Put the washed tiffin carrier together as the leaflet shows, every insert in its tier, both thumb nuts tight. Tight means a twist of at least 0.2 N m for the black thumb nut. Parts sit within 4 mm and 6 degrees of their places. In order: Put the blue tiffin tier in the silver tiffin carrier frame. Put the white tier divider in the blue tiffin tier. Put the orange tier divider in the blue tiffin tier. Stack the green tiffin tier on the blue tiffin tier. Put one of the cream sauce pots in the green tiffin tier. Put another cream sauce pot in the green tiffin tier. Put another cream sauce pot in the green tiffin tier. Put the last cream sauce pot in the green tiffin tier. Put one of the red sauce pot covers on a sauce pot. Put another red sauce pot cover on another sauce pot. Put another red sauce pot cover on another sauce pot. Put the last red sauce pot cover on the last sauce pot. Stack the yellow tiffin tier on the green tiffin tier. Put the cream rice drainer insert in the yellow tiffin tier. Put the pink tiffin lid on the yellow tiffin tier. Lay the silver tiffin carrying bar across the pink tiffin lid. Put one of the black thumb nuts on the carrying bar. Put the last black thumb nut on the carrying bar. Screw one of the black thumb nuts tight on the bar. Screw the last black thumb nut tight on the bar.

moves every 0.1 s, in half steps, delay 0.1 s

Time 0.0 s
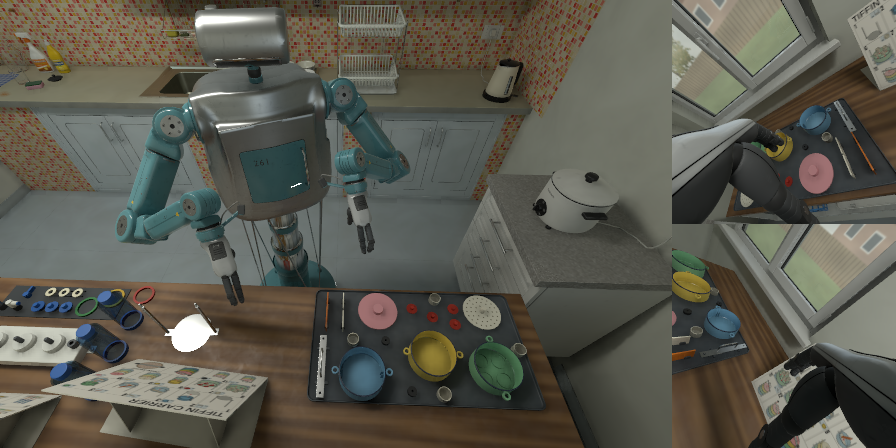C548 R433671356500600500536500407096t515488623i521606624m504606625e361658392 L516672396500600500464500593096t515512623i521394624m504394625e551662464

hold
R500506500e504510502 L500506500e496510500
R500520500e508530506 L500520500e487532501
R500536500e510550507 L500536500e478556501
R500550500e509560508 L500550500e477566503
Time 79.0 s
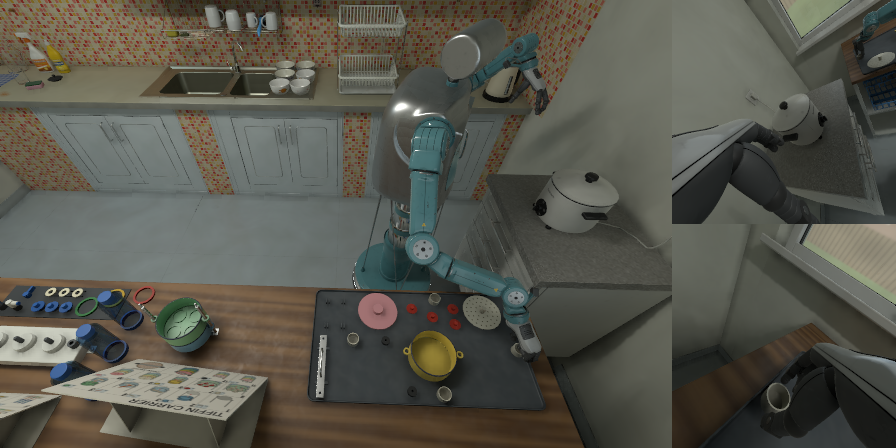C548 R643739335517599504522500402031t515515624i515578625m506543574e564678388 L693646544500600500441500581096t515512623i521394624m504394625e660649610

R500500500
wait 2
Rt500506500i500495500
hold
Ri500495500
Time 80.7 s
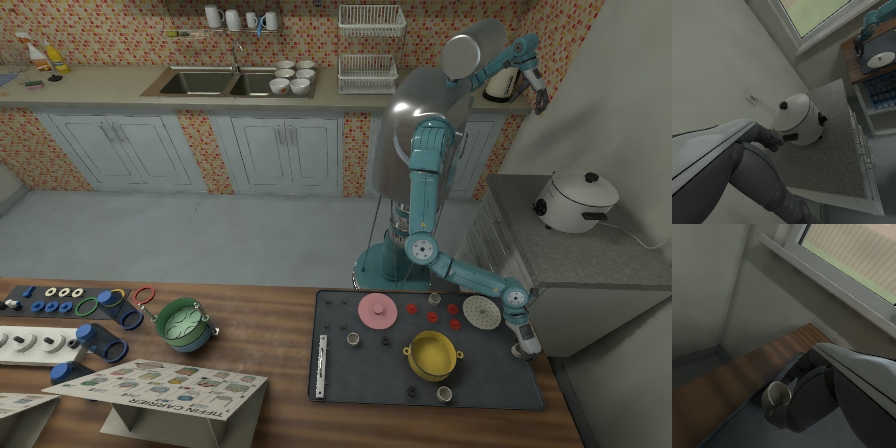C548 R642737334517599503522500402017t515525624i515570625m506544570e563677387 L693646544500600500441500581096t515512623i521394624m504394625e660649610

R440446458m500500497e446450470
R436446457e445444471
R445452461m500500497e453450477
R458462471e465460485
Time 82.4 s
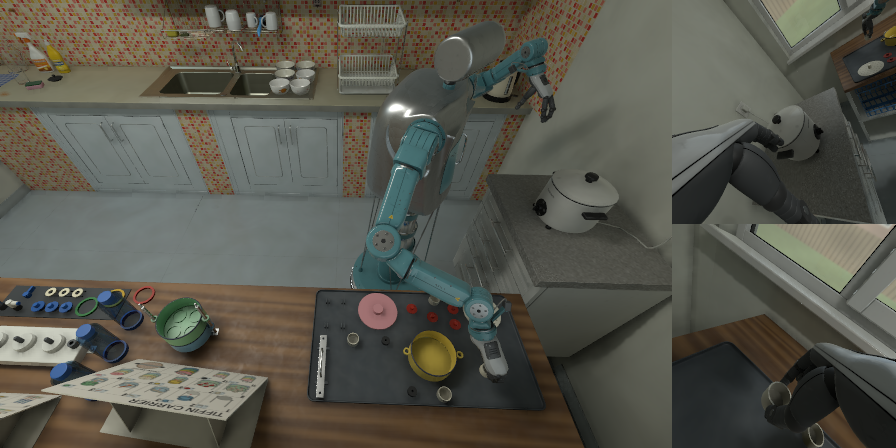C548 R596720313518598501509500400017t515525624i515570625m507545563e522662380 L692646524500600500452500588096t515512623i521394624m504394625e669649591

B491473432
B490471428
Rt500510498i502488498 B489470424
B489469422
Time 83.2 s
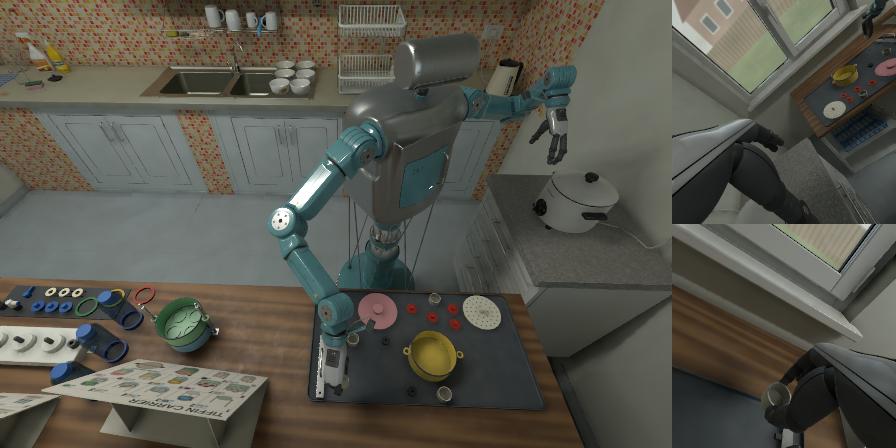C548 R497721309517598494467500406017t515524624i516569626m507545563e461662399 L672646462500600500492500600096t515512623i521394624m504394625e678649536

B490473434
B492476440
B493479447
B494483456
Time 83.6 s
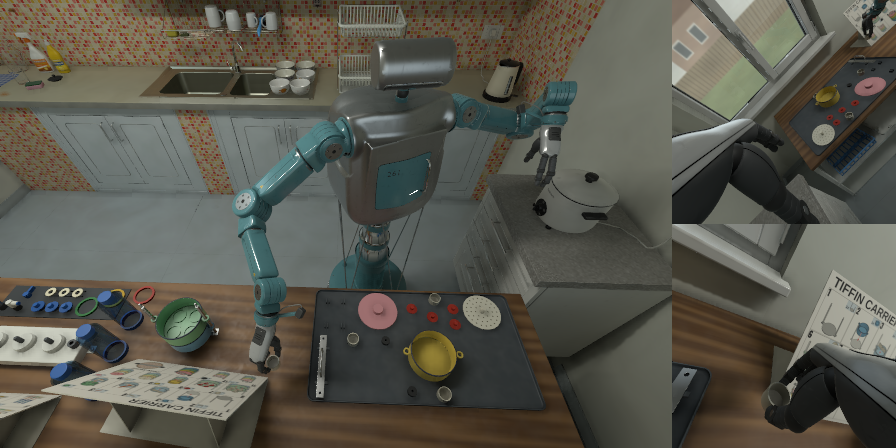C548 R450721323516598491448500414017t515524624i516569626m507545563e434662418 L652646437500600500513500599096t515512623i521394624m504394625e674649507

B496486466
B497490476
B498494486
hold
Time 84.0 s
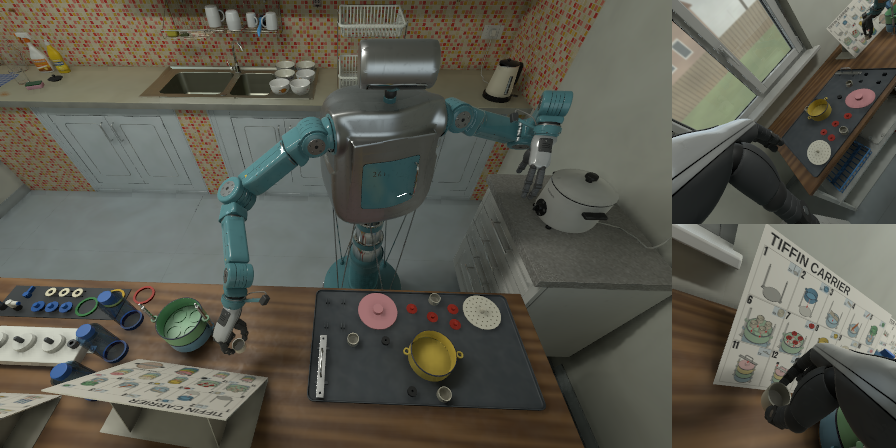C548 R427721334514598489439500421017t515524624i516569626m507545563e421662430 L640646425500600500524500597096t515512623i521394624m504394625e670649493

hold
hold
hold
hold
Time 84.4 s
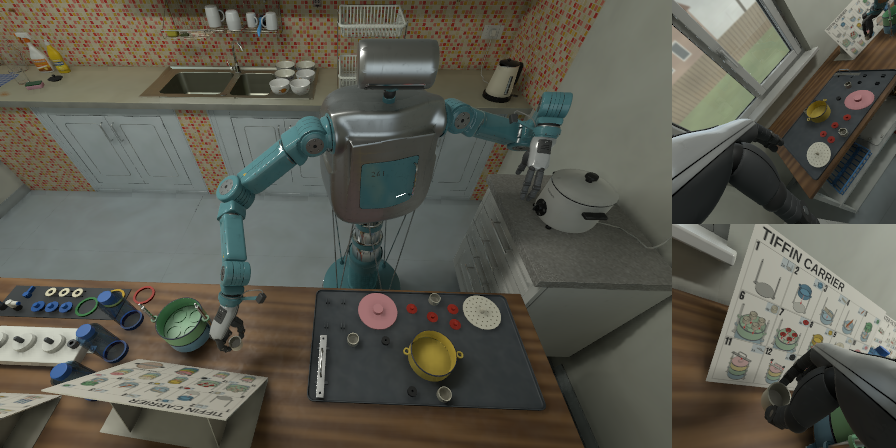C548 R425720335514598489439500421017t515524624i516569626m507545563e420662431 L640646424500600500524500597096t515512623i521394624m504394625e669649492

hold
hold
R474488489500502500500
R446476479500504500500
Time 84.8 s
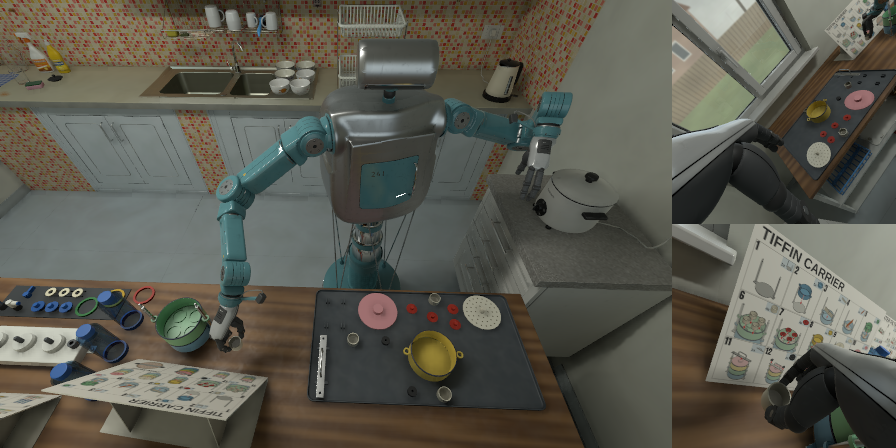C548 R425720335514598489439500421017t515524624i516569626m507545563e420662431 L639646424500600500524500597096t515512623i521394624m504394625e669649492

R425464476500506500500
R416460478500506500500
R410454487499506502500
R410452502499506502500
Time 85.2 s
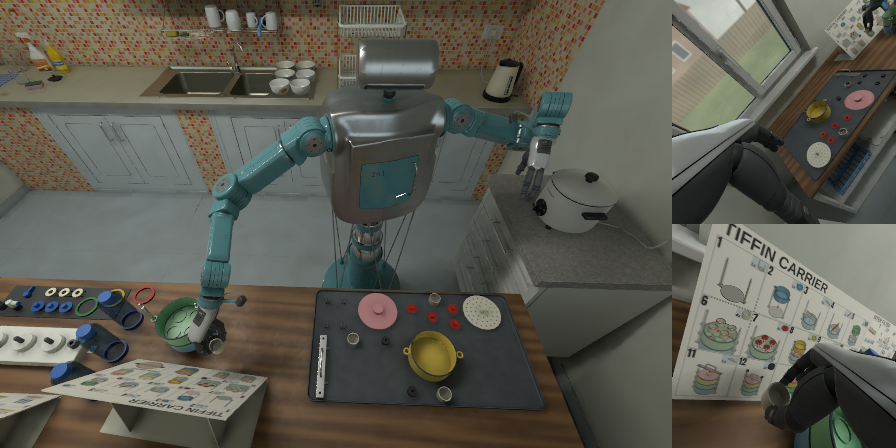C548 R409713330514598489435500424017t515524624i516569626m507545563e418656427 L639646424500600500524500597096t515512623i521394624m504394625e669649491

R418454528500506500500
R427458547500508500500
R440470561e475480552
R451488568501506503500e488510562
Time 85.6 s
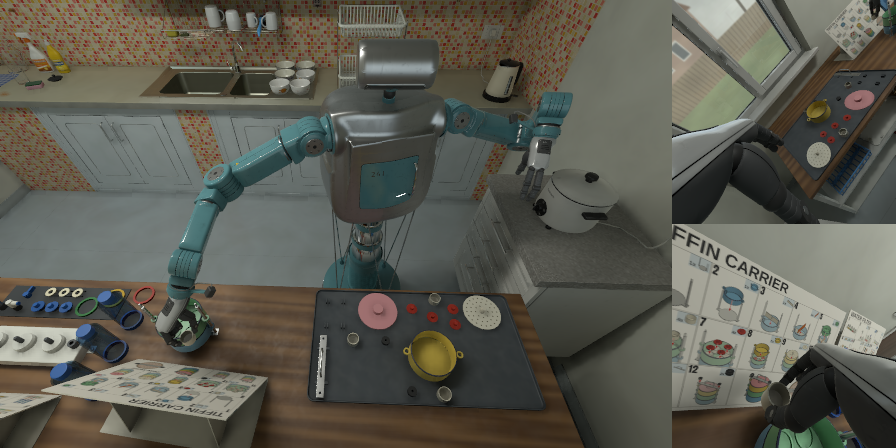C548 R394705335513598488432500427018t515524624i516569626m507545563e413648431 L639646424500600500524500597096t515512623i521394624m504394625e669649491

R462526557
R477554533
R489566515
R498558504
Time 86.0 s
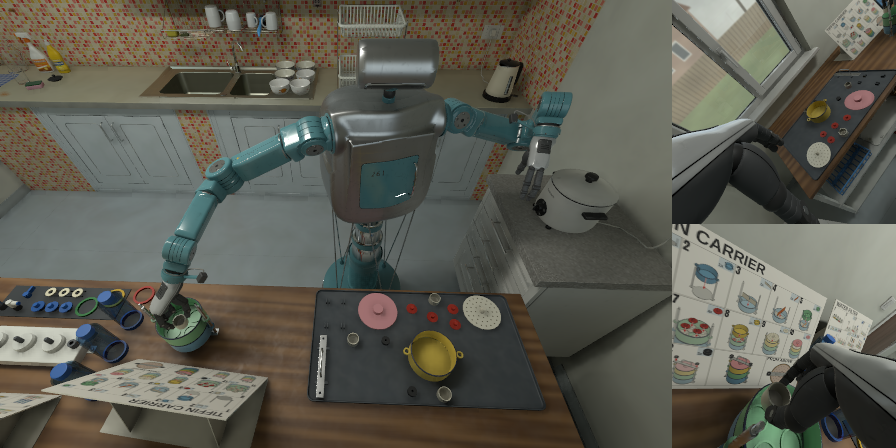C548 R386708346512599488430500428017t515524624i516569626m507545563e412652440 L639646424500600500524500597096t515512623i521394624m504394625e669649492

R500548500
R500542500t502511498i501489497
R500528500
hold
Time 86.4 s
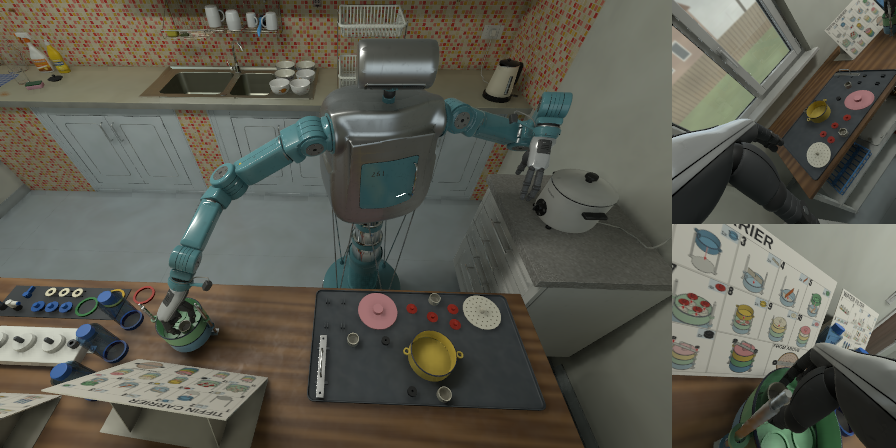C548 R385719347512599488430500428018t515524624i515569625m507545563e415657439 L639646424500600500524500597096t515512623i521394624m504394625e669649491

hold
hold
R502508501499502502500
R502518501498502504500
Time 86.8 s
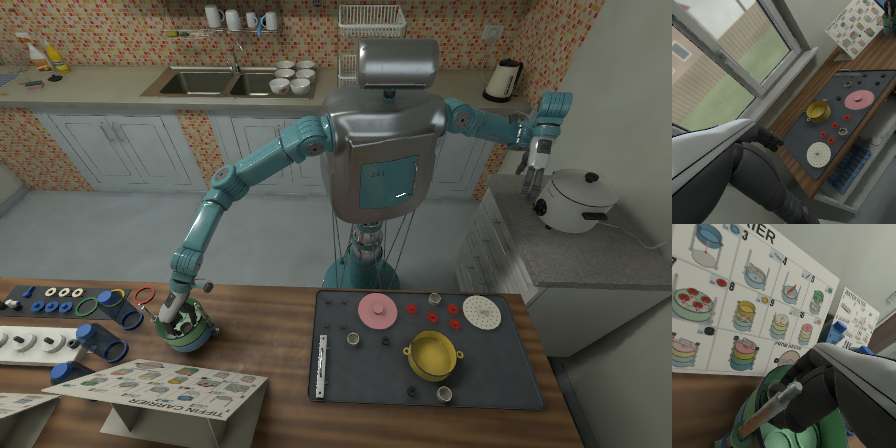C548 R385721347511599488430499429018t516524624i515569625m507545563e415658439 L639646424500600500524500597096t515512623i521394624m504394625e669649491

R502522501
R502518501499500502500
hold
hold
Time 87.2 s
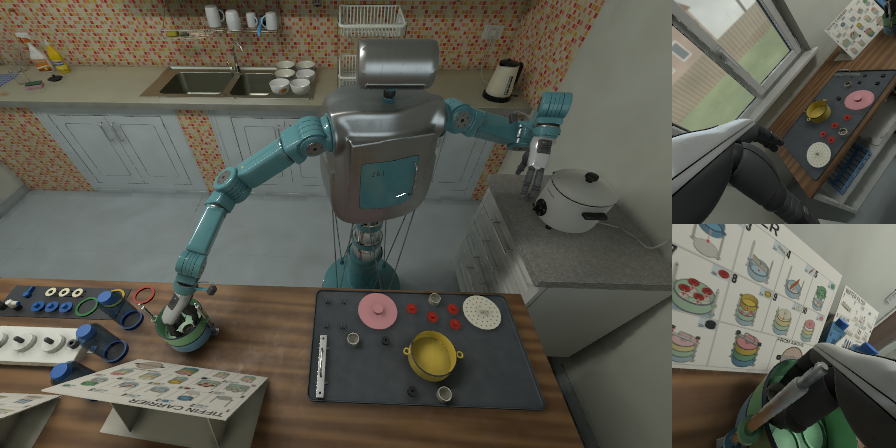C548 R386725347510599487430498429018t516524624i515569625m507545563e416660439 L639646424500600500524500597096t515512623i521394624m504394625e669649491

hold
Rt500509498i501492498
Rt500503500i500497500
Rt500499500i500501500
Rt500499500i500501500
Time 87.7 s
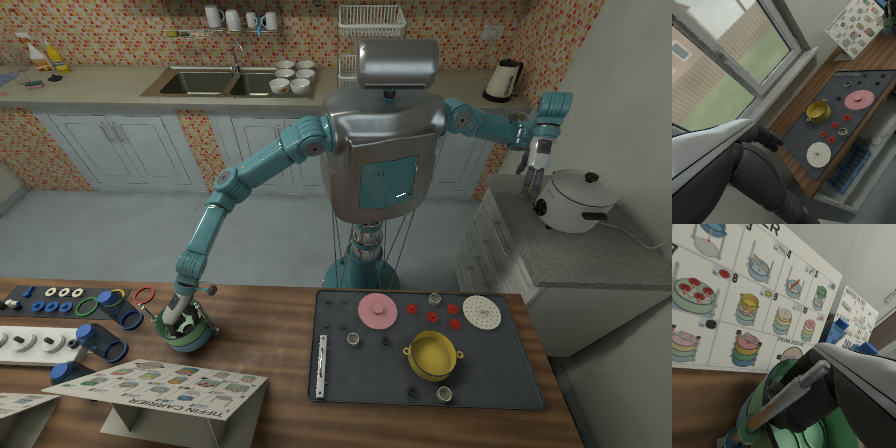C548 R386724347510599487430498429020t515522625i515571625m507545563e417660439 L639646424500600500524500597096t515512623i521394624m504394625e669649491

Rt500498500i500501500
Rt500498500i500502500
Rt500495500i500504500m500500502
Rt500496500i500504500m500499506
Rt500498500
Rm500500506
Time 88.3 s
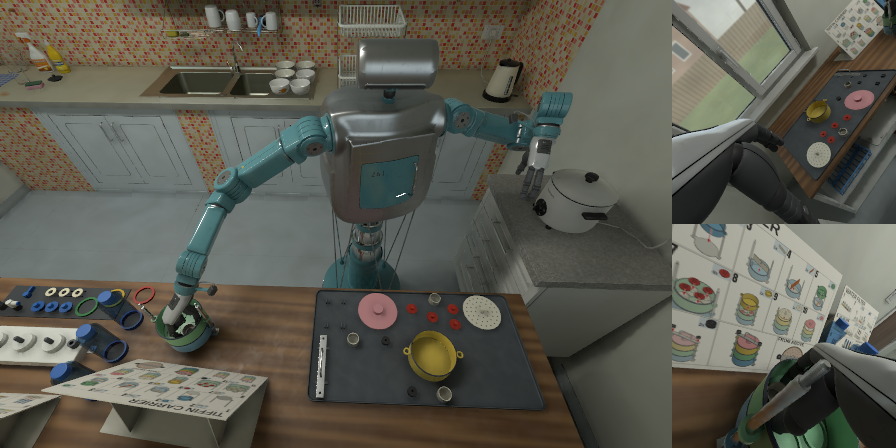C548 R386725347510599487430498429026t515518625i515575626m507544567e417660439 L639646424500600500524500597096t515512623i521394624m504394625e669649491

R500496500m500500506
R498478499
R499452502
R500426515
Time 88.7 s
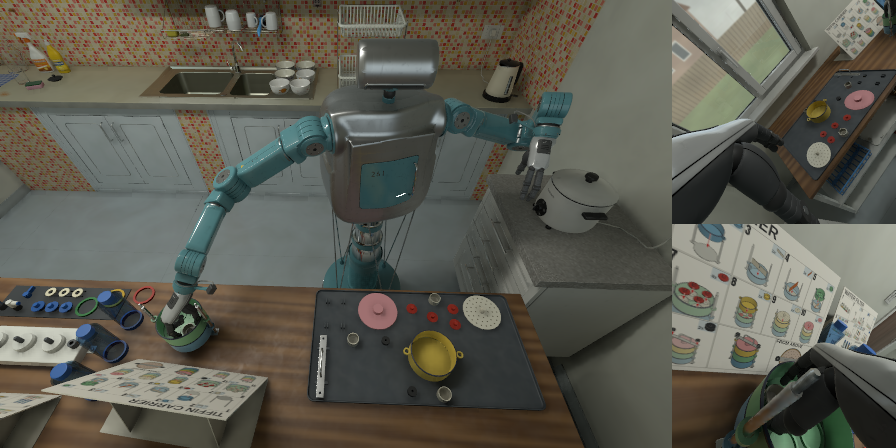C548 R386720347510599487430497429026t515518625i515576626m507543574e415658440 L639646424500600500524500597096t515512623i521394624m504394625e669649491

R501416533
R502434564
R509462589500498500500
R531488594499490502500m500500501
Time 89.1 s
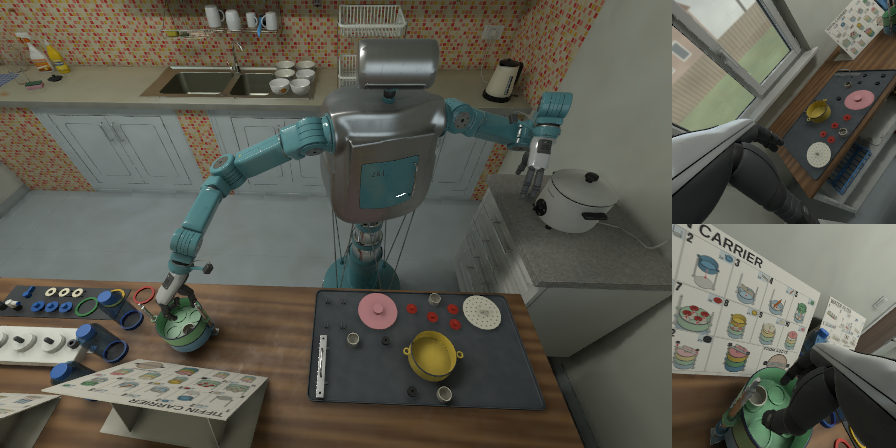C548 R386707356510599487430497429026t515518625i515576626m507544574e412654449 L639646424500600500524500597096t515512623i521394624m504394625e669649492

R561504581498482504500
R588512554498474504500e520516574
R604516528498470505500e516510548
R611518511498468505500e513510530
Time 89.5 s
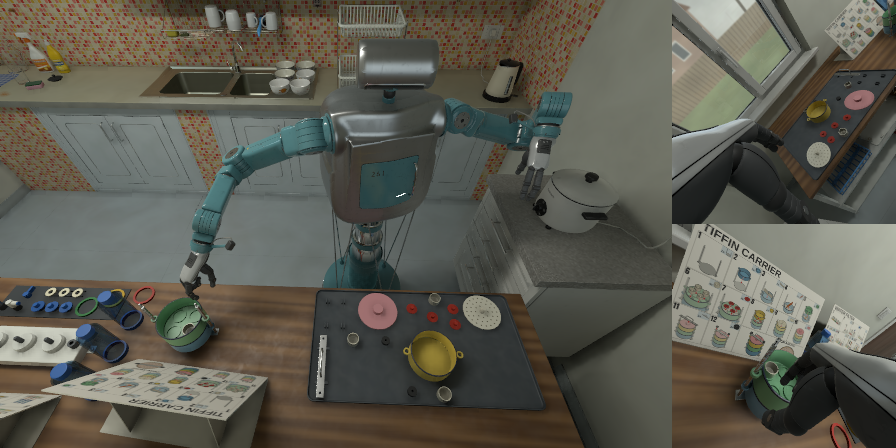C548 R400707371508599486441494420026t515518625i515576626m507543574e416659469 L639646424500600500524500597096t515512623i521394624m504394625e669649491

R612516508498468505500e512510518
R613514506498468505500
R613514506498468505500
R614516504498468505500
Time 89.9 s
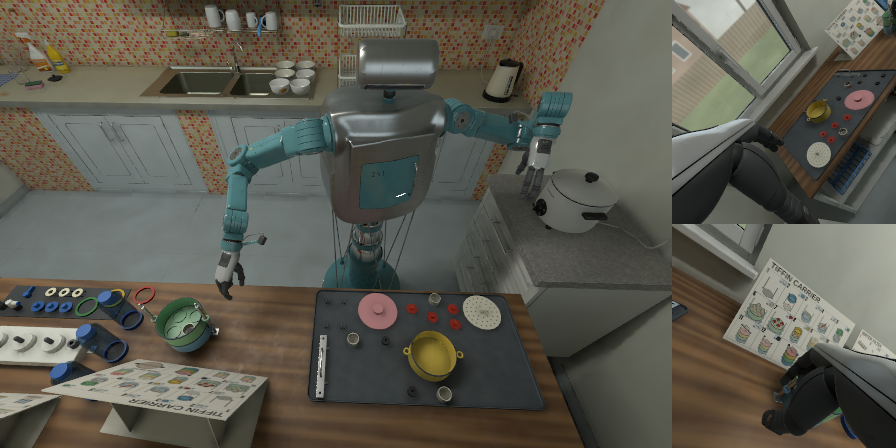C548 R423711372506599486461490408026t515518625i515576626m507543574e419661474 L639646424500600500524500597096t515512623i521394624m504394625e669649491

R612516503498468505500
R611516505498468505500
R611514505498466505500e503514479
R611514505498466505500e503516473
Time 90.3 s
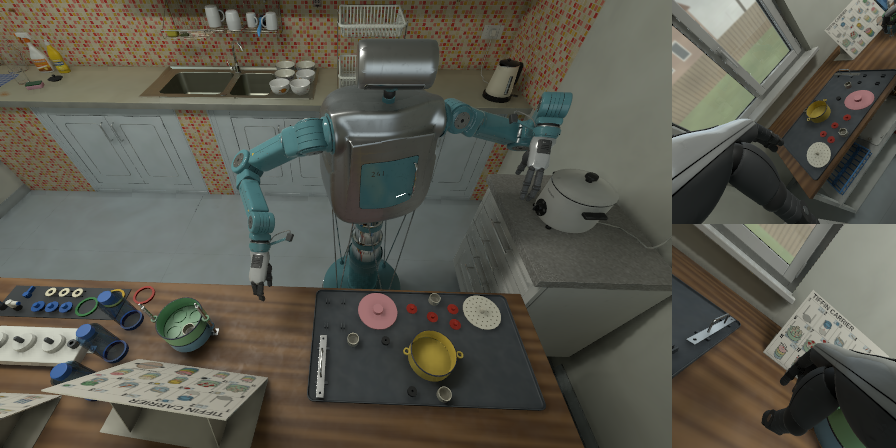C548 R447714373505599486484487402026t515518625i515576626m507543574e421665473 L639646424500600500524500597096t515512623i521394624m504394625e669649491

R611514505499468506500e506522466
R611514505499468506500e513528460
R611514505498468505500e517532457
R611514505498468505500e524538454
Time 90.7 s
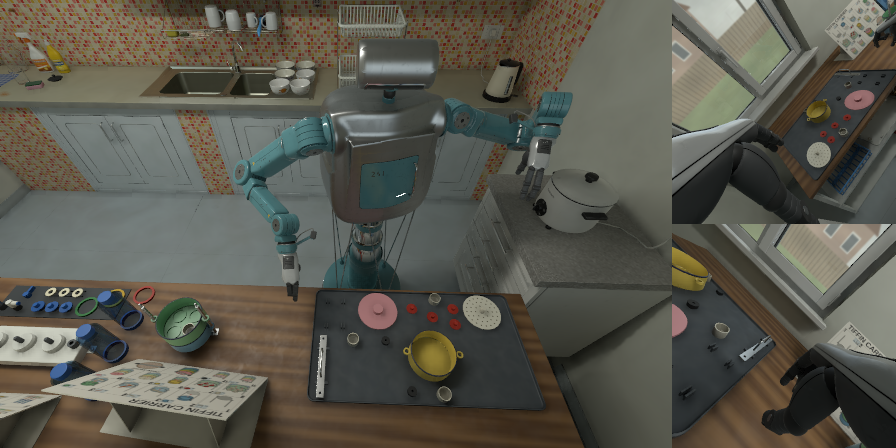C548 R470717375503599485508485401026t515518625i515576626m507543574e423670466 L639646424500600500524500597096t515512623i521394624m504394625e669649491

R613514506499468506500
R613514506499468506500
R611516505499468506500
R611516505500468504500
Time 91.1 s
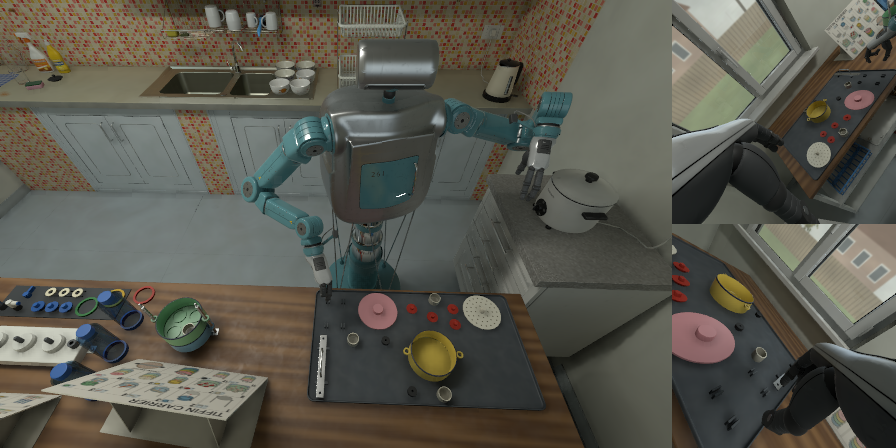C548 R494720376501599485531485406026t515518625i515576626m507543574e430679456 L639646424500600500524500597096t515512623i521394624m504394625e669649491

R611514505500468504500
R613514506499466506500
R611514505499466506500
R611514505499468506500
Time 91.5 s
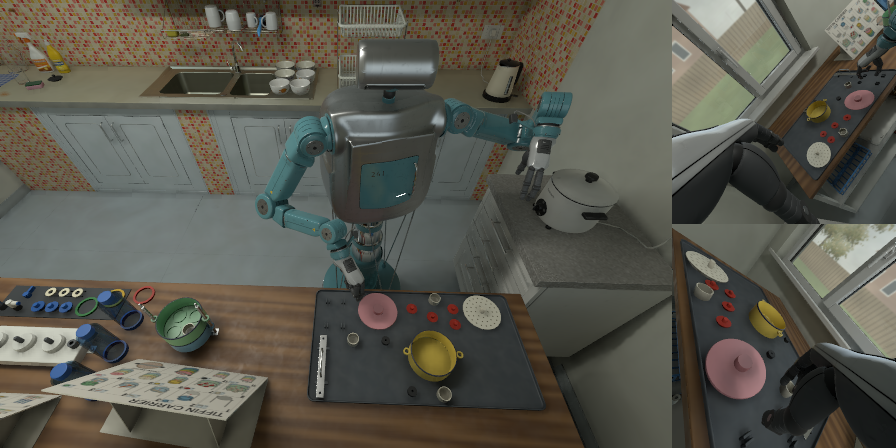C548 R520723377499599484555487418026t515518625i515576626m507543574e446690443 L639646424500600500524500597096t515512623i521394624m504394625e669649491

R611514505501468507500
R611514505501468507500
R611514505499468506500
R612514508500468504500
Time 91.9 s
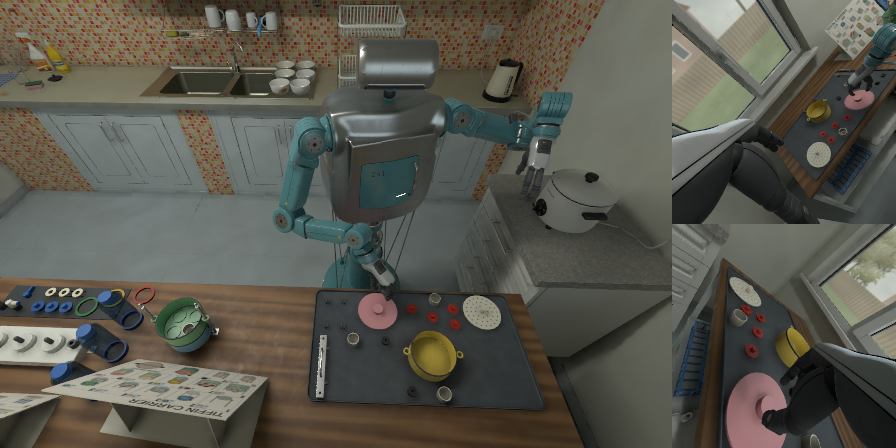C548 R540726378497599484571491430026t515518625i515576626m507543574e458694436 L639646424500600500524500597096t515512623i521394624m504394625e669649491

R611514507502468505500
R611514505501468507500
R611514505499468506500
R611514505499468506500
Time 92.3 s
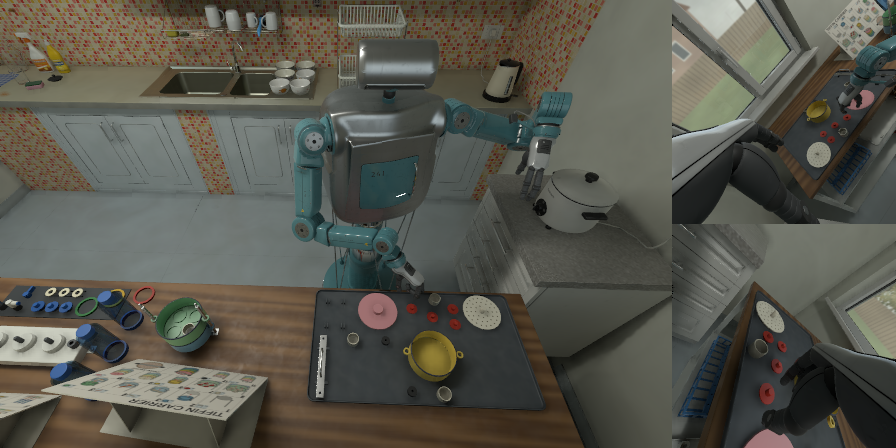C548 R564729379496599484586495449026t515518625i515576626m507543574e476695426 L639646424500600500524500597096t515512623i521394624m504394625e669649491

R607512505501470507500
R590510504502474505500
R566508503501482503500
R534504502500490500500
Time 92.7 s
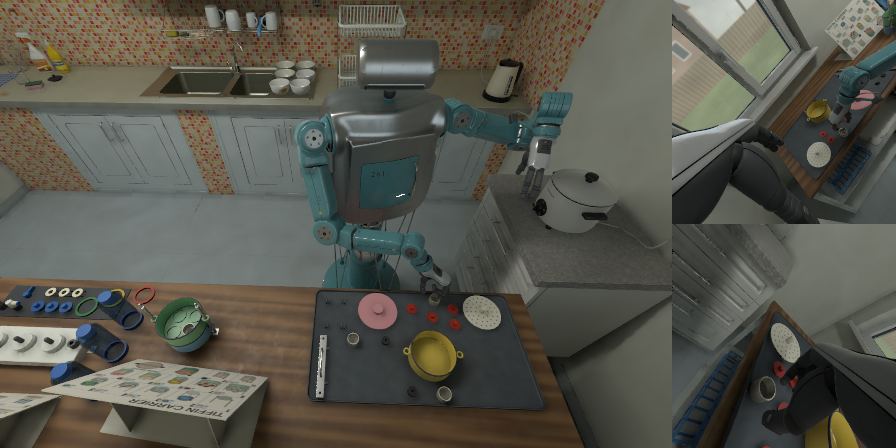C548 R586732380494598483595500468026t515518625i515576626m507543574e497689418 L640646424500600500524500597096t515512623i521394624m504394625e669649491

hold
hold
hold
hold
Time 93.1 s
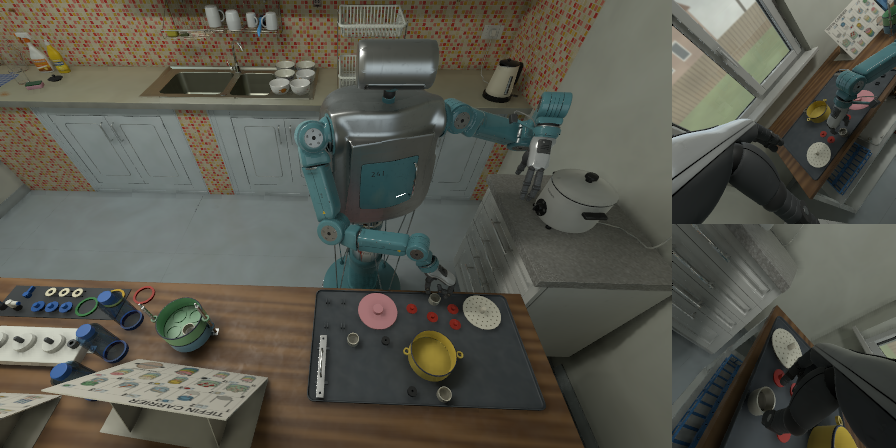C548 R587732380495598483595500470026t515518625i515576626m507543574e498689418 L639646424500600500524500597096t515512623i521394624m504394625e669649491

R500518500t500497500i500503500
R500534500
R500538500
R500530500
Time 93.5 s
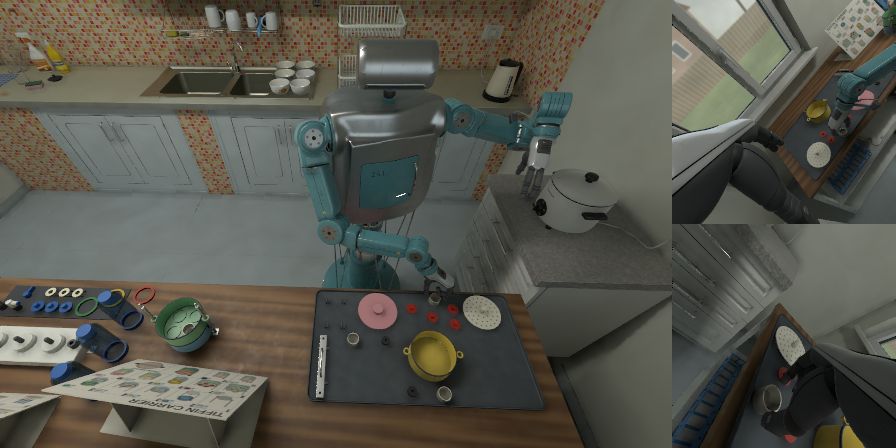C548 R587736380495598483595500470030t515516625i515578626m507544575e498689418 L639646424500600500524500597096t515512623i521394624m504394625e669649491

R500518500
hold
R500502500
hold
